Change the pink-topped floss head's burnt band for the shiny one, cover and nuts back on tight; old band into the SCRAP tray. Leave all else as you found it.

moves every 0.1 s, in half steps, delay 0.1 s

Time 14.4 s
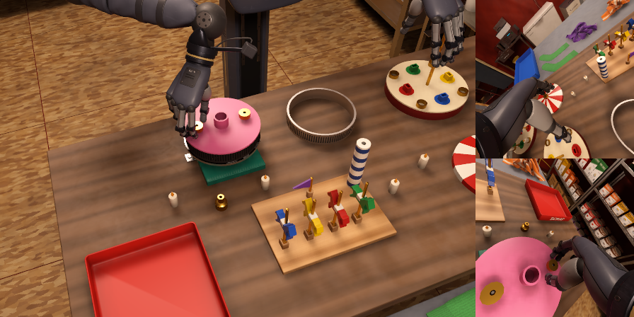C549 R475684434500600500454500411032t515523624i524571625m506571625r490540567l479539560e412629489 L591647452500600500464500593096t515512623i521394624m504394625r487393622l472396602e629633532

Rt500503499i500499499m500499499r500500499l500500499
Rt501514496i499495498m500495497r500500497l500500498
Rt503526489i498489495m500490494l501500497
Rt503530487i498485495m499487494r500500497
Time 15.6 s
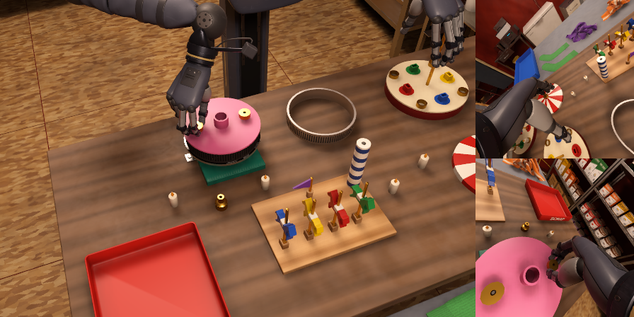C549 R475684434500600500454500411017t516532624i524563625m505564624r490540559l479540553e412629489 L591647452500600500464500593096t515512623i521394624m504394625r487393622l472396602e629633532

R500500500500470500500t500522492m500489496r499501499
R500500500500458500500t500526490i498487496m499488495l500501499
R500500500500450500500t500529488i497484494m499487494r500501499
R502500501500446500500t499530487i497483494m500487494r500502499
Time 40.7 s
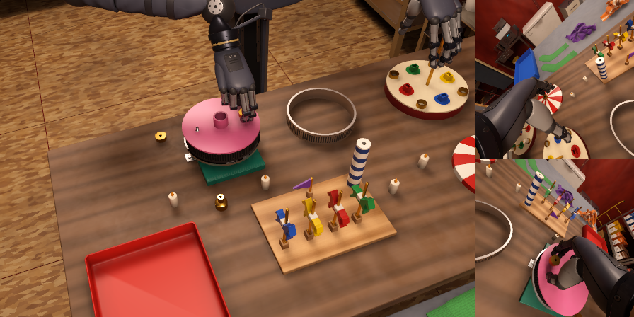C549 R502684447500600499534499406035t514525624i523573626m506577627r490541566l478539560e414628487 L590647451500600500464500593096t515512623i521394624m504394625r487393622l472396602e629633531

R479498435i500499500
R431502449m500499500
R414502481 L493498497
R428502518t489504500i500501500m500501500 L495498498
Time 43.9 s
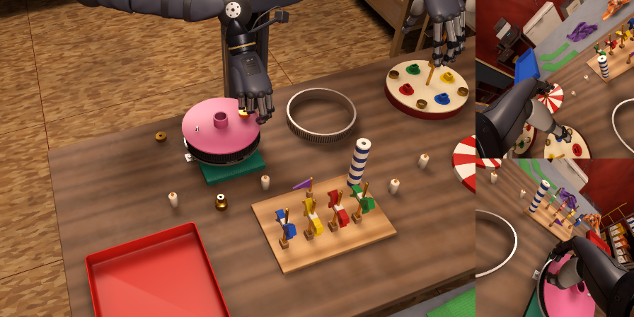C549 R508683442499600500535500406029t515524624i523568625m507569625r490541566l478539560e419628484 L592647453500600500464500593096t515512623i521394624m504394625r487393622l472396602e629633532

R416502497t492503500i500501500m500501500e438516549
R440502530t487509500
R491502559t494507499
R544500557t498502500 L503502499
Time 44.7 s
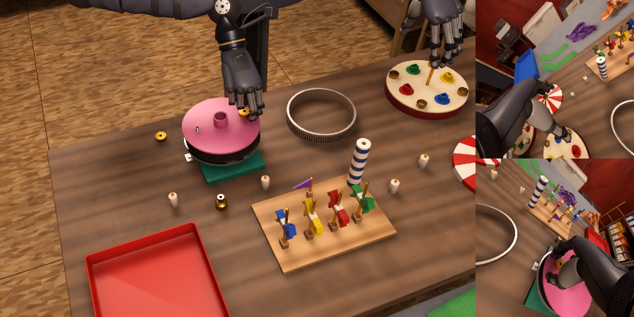C549 R505684447500600500535500406032t515525624i523571626m506573626r490541566l478539560e416629486 L591647452500600500464500593096t515512623i521394624m504394625r487393622l472396602e629633532

R449500438e475510517 L494498499
R423500465i500501500e446522537
R419500499e439522547
R468502518t488513499
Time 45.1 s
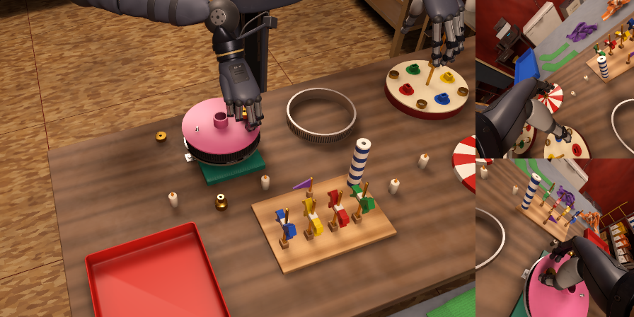C549 R500683439500600500535501406041t525513625i524569625m506569625r490541566l478539560e414629487 L592647453500600500464500593096t515512623i521394624m504394625r487393622l472396602e629633532

R532502532t497505499
R549498527t500501500
R527494514
hold
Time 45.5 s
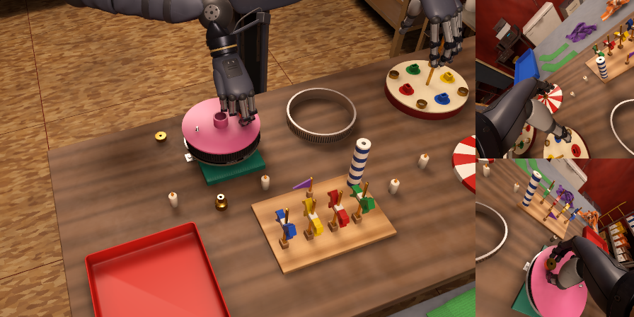C549 R500684443500600500535500406029t514525624i524569625m506569625r490541566l478539560e413630488 L591647452500600500464500593096t515512623i521394624m504394625r487393622l472396602e629633532

hold
hold
hold
hold
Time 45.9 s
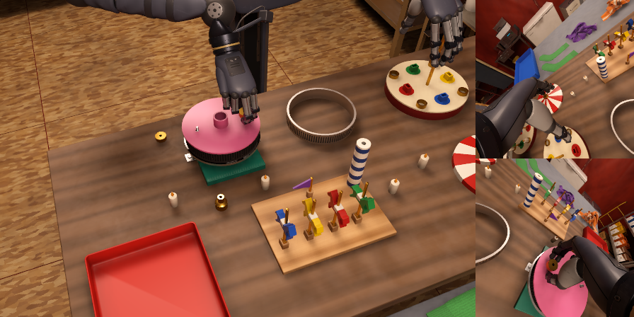C549 R500683444500600500535500406029t515524625i524569625m506569625r490541566l478539560e413629488 L591647452500600500464500593096t515512623i521394624m504394625r487393622l472396602e629633532

hold
R516502479
R526504461
R490504463
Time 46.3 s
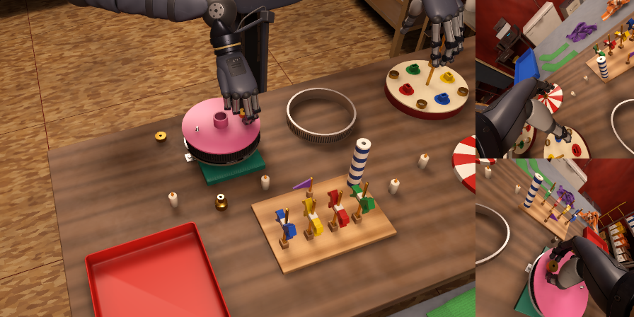C549 R502683442500600500535500406031t515523625i524569625m506569625r490541566l478539560e415629487 L591647452500600500464500593096t515512623i521394624m504394625r487393622l472396602e629633532

R445504477t500510499e459510532
R433504507t497516498
R459502543t498514498
R511500564t500503499
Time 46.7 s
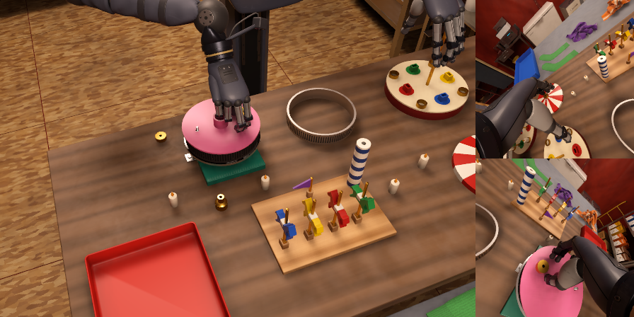C549 R495684439500600500535500406031t515523625i524569625m506569625r490541566l478539560e410631491 L591647452500600500464500593096t515512623i521394624m504394625r487393622l472396602e629633532

R556496560t500498500
R582498528
R584500503i502488499
R546496490i501486499m502504502e531484481 L510500507
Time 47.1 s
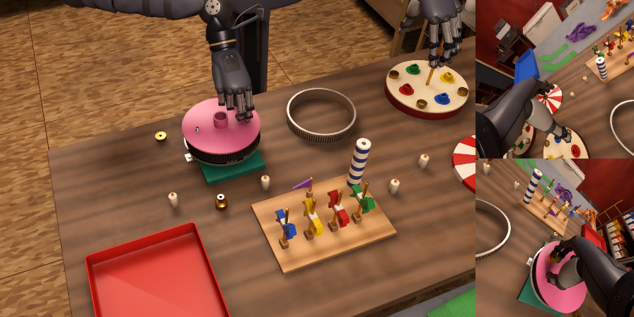C549 R499684447499600499531500405032t515525624i523579626m503566624r490541566l478539560e413629488 L590647451500600500464500593096t515512623i521394624m504394625r487393622l472396602e629633531

R495498482i500495499m502497500e486500511 L518500508
R468494483i501500500m501499500
R471496491 L486496498
R486498496i500502500 L486500496
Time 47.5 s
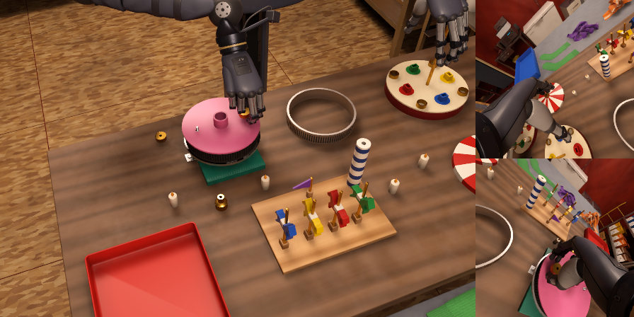C549 R503683444499600500535500406029t515525624i524567625m506570626r490541566l478539560e415629487 L593647453499600500463500593096t515512623i521394624m504394625r487393622l472396602e629633532

R500498500 L501502498
hold
Rt500503500i500496500m500495500
R500500500t500509500 L497498501
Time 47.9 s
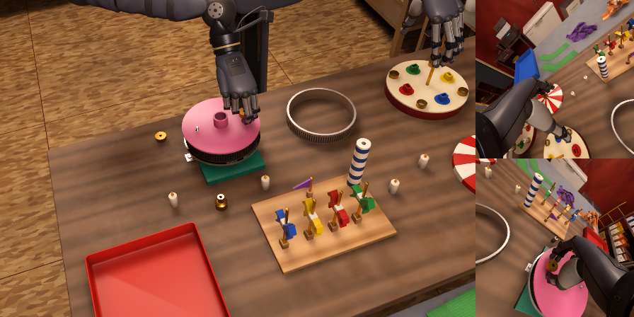C549 R501683444500600500535500406029t515525624i524569625m507569625r490541566l478539560e413629488 L591647452500600500464500593096t515512623i521394624m504394625r487393622l472396602e629633532

Rt500504500i500496500m500495500
Rt500503500i500496500m500494499
R502500501t500498500i500495500m500499500
Rt500503500i500499500m500498499
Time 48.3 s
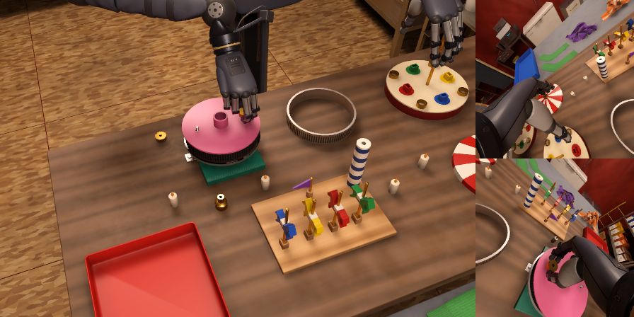C549 R501683444500600500535500406021t515528624i524565625m507565626r490541566l478539560e414629488 L591647452500600500464500593096t515512623i521394624m504394625r487393622l472396602e629633532

Rt501511497i499498499m499495498r500500498l501500498
Rt502518495i499495498m499491497r500500497
Rt502514496i499495498m499493497l501500497
R500500500i499494498m500491497r500500497
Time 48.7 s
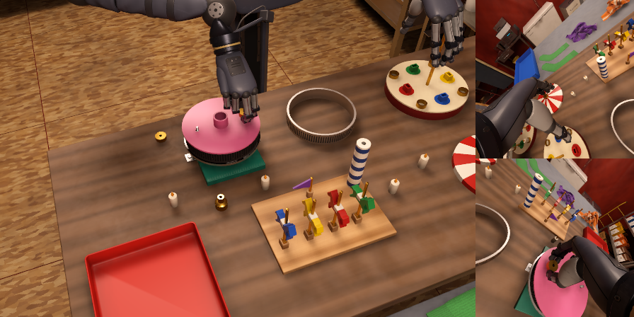C549 R501683444500600500535500406019t515530624i524563625m506564626r490541564l479539558e414629488 L591647452500600500464500593096t515512623i521394624m504394625r487393622l472396602e629633532

Rt501513496r500500497l501500498
Rt501514496l501500498
Rr500500497l500500498
Rt501515496l500500498
R500498500500494500500i499494498r500501497l500500498
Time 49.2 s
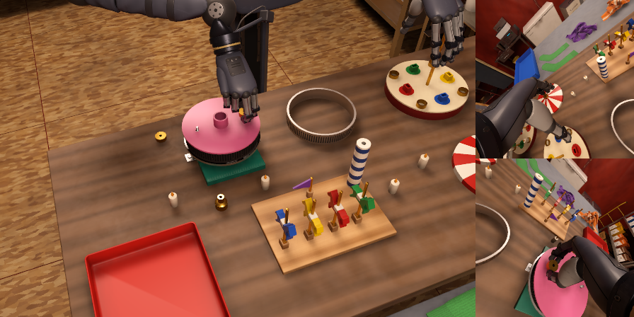C549 R501683444500600500535500406018t515530624i524563625m506564626r490540560l479539554e413629488 L591647452500600500464500593096t515512623i521394624m504394625r487393622l472396602e629633532

R500498500500488500500t501516495i499493498m500491496r500501497l500501498
R500496500500480500500l500501498
R500492500500476500500r500501498
R500484500500478500500t500517494m499490496l500501499
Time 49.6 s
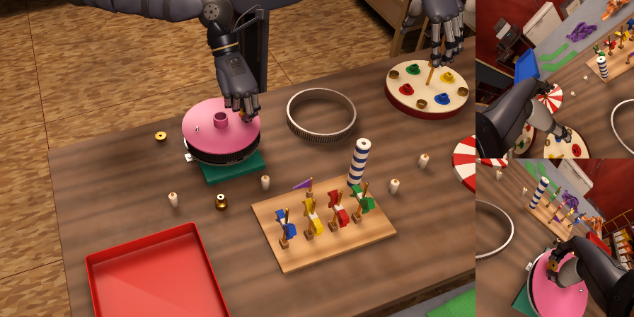C549 R501683444500600500545500411018t516530624i524563625m507564625r490541557l478540552e412630489 L591647452500600500464500593096t515512623i521394624m504394625r487393622l472396602e629633532

R503478499500484500500t499519494i498491498r500501499
R512474497r500501499
R526480492500502500500i499492498
R549498478500510500500t499513496i499495498m500492497l500501500
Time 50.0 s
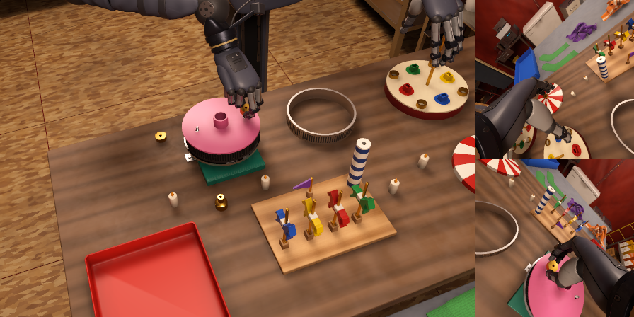C549 R502679443500600500553500415018t515530624i523562625m506564625r490542556l478541551e412629490 L591646452500600500464500593096t515512623i521394624m504394625r487393622l472396602e629633532

R570514466500514500500
R578534463500516500500e587484447
R577552465500516500500t500514496
R569568470500514500500t500516495i499494498m500491496
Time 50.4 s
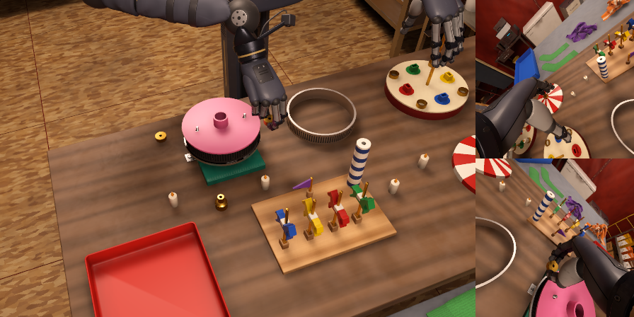C549 R517683436500600500544501410018t515530624i523562625m506564625r490543556l478542551e425626480 L591647452500600500464500593096t515512623i521394624m504394625r487393622l472396602e629633532

R561578473498514499500t501518494i499493498m500490496
R547578479498510499500t501519494
R533568484498508499500e548526480
R517548492
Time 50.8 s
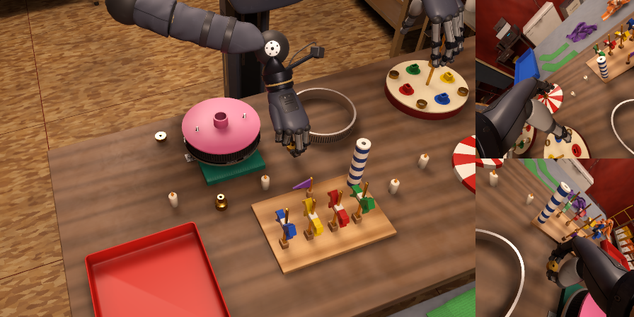C549 R529699430499600500536501407018t515530624i523562625m506564625r490543556l478542551e441631472 L591647452500600500464500593096t515512623i521394624m504394625r487393622l472396602e629633532

R507528499t500514496i499495498m500492497
Rt500505499i500498500m500497499
Rt500499500i500501500m500501500
R498504499t500498500i500502500m500502500
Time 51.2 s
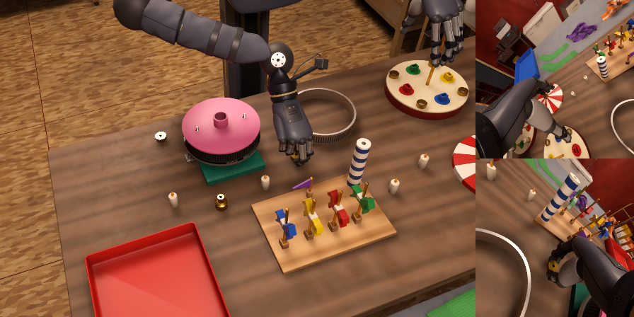C549 R530704430500600499535499406019t515529624i524563625m507564626r490543556l478542551e445633470 L591646452500600500464500593096t515512623i521394624m504394625r487393622l472396602e629633532

Rt500497500i500504500m500503500
Rt500496500i500505500m500504500
Rt500493500i500508500m500508500r500500503l501498503
Rm500506500r500499503l500499503
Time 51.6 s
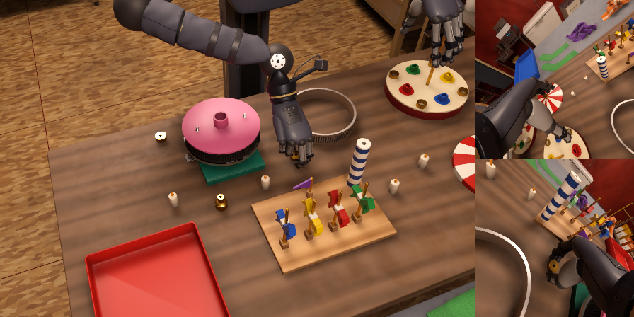C549 R530705430500600500535500406027t514525624i524567625m507568626r490543556l478542551e445634470 L591647452500600500464500593096t515512623i521394624m504394625r487393622l472396602e629633532

Rr500498507l500499504
Ri500502500r500499503l500499502
Rl501498504
Rr500500502l501499504
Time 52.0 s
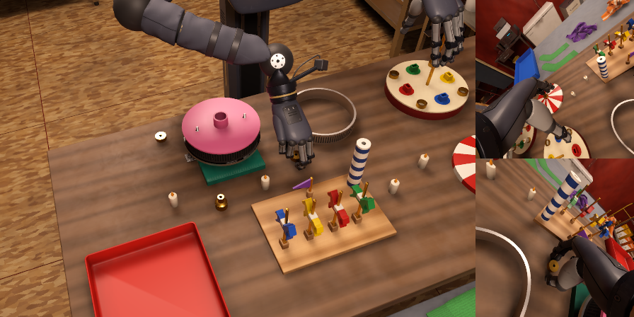C549 R530705430500600500535500406037t514521624i524573625m507573626r490541561l478540555e445634470 L591647452500600500464500593096t515512623i521394624m504394625r487393622l472396602e629633532

hold
hold
R500490500t501496500i500504500m500504499r500500502l500500501
R499480502
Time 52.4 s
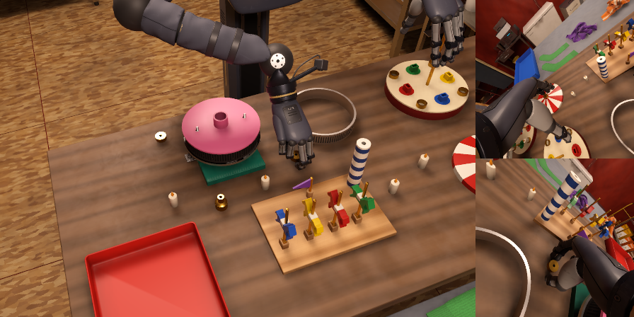C549 R530704430500600500535500406038t514520624i524573625m507574626r490541564l479539559e445634470 L591647452500600500464500593096t515512623i521394624m504394625r487393622l472396602e629633532

R492462503m500503500r500500502
R483448503r500499501
R469434506r500499501
R454428510e452464524
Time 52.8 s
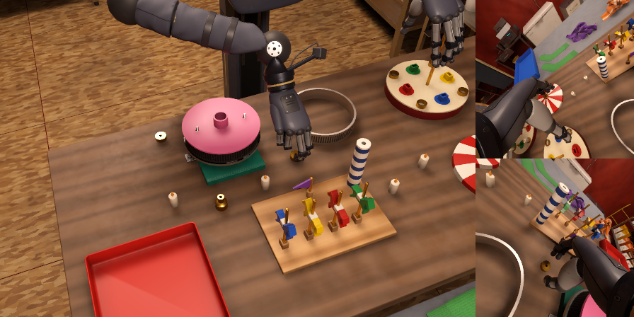C549 R528696430500600499535500406045t515517624i524577625m507577625r490540566l478539559e442631472 L591647452500600500464500593096t515512623i521394624m504394625r487393622l472396602e629633532

R441430513
R434438514
R425450516
R416462517502500501500
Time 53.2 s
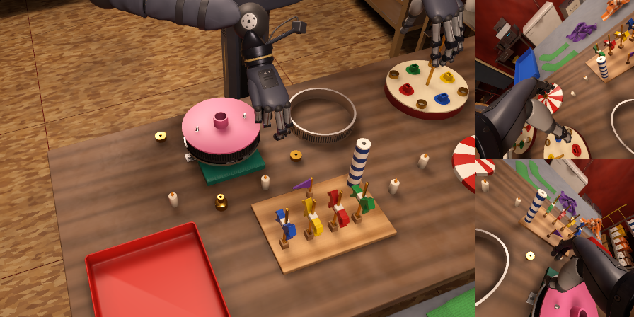C549 R515681433500600499535499406046t515516624i524577625m507577625r490540566l478539559e430625478 L591647452500600500464500593096t515512623i521394624m504394625r487393622l472396602e629633532

R410472519
R410480519
R418490516
R430500514
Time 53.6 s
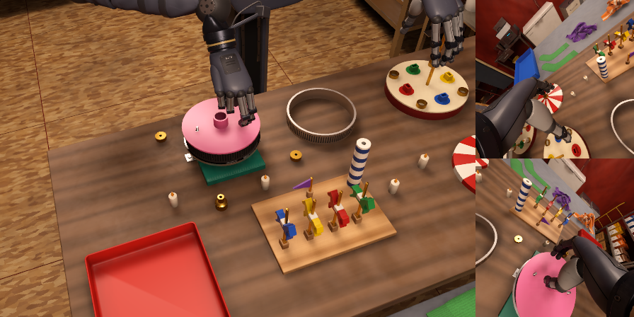C549 R496676437500600500535500406046t515516624i524577625m507577625r490540566l478539559e413628489 L591647452500600500464500593096t515512623i521394624m504394625r487393622l472396602e629633532

R454508510
R478510505
hold
R500502500
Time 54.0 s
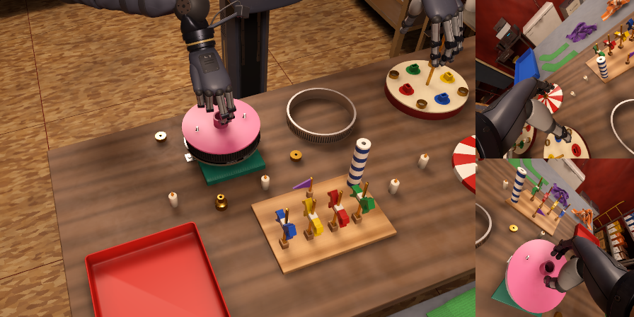C549 R487677439500600500535500406046t515516624i524577625m507577625r490540566l478539559e405632496 L591647452500600500464500593096t515512623i521394624m504394625r487393622l472396602e629633532

hold
hold
R498504499
R498512499
R498522499e497500503
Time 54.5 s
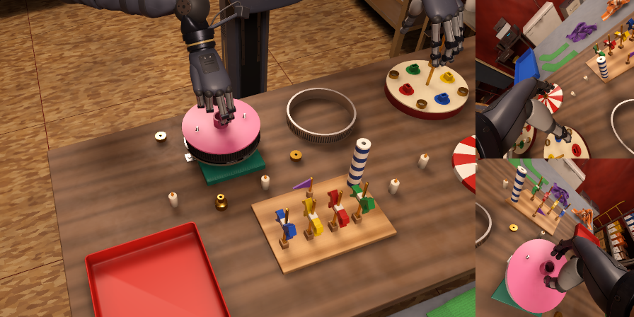C549 R487678439500600500535500406046t515516624i524577625m507577625r490540566l478539559e405632496 L591647452500600500464500593096t515512623i521394624m504394625r487393622l472396602e629633532

R500528500
R500522500
R499518502
hold
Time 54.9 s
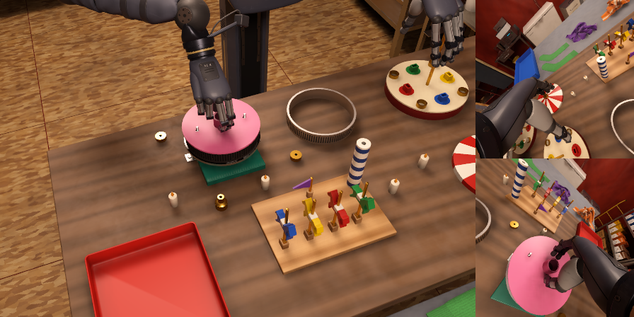C549 R487683439500600500535500406046t515516624i524577625m507577625r490540566l478539559e405633496 L591647452500600500464500593096t515512623i521394624m504394625r487393622l472396602e629633532

hold
hold
Rt500508500i500492500m500491500
Rt500512500i500489500m500488500
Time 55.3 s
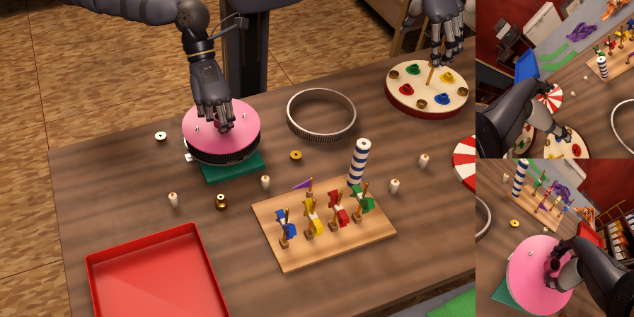C549 R487684439500600500535500406045t515517624i524577625m507577625r490540566l478539559e405633496 L591647452500600500464500593096t515512623i521394624m504394625r487393622l472396602e629633532

R500500500t500511500i500489500m500488500
Rt500510500i500491500m500494500
Rt500502499i500499500m500498499
Rt501511497i499496499m499494497r500501498l501500498
Rt502520493i498492497m499490495r500500497
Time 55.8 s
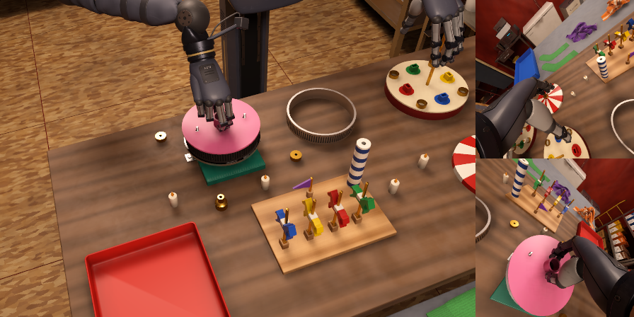C549 R487684439500600500535500406028t515525625i524568626m507568626r490540566l478539559e405633496 L591647452500600500464500593096t515512623i521394624m504394625r487393622l472396602e629633532

Rt502521493i498490496m499489495l501500497
Rt502522493i499488496m500487495r500500497
Ri499488497r500500497l500500498
Rm500488496r500500497l500500498
Rt502515496i499492498m499491497r500500497l500500498
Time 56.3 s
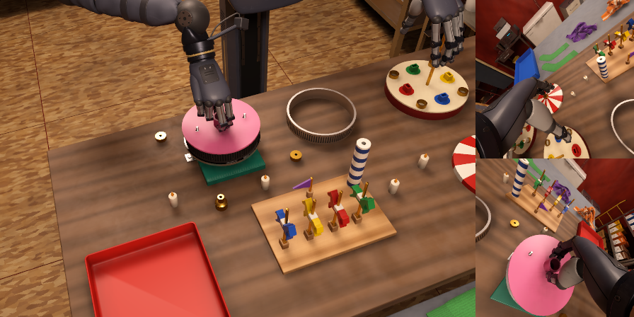C549 R487684439500600500535500406025t515527624i524567625m507567625r491540562l479539556e405633496 L591647452500600500464500593096t515512623i521394624m504394625r487393622l472396602e629633532

Rr500500497l500501498
R502496501l500501498
R502492501m500491497r499501498l500501498
R500484500
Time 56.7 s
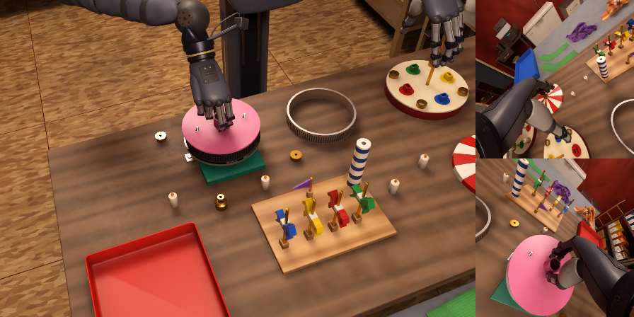C549 R487684439500600500535500406025t515526624i524567625m506567625r491540558l479540553e405633496 L591647452500600500464500593096t515512623i521394624m504394625r487393622l472396602e629633532

R500472500t502518495i498491498m500490497l500501498
R494468499t502520494i498490497m500489496r500501499
R486466498t503522493i498488497m500488495l500501499
R464474492r500502499
